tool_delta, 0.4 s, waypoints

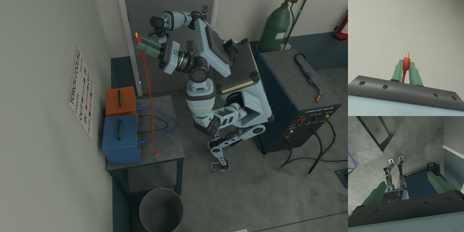R -48 918 1264, 30 95 -2, 3 1 100, 110. L -105 397 581, -89 -46 8, 10 -2 100, 17. Base. Camera 2049, -1 80 60, 100 1 0

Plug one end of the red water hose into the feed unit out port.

R500500500 L500500500500500500484 B500500500
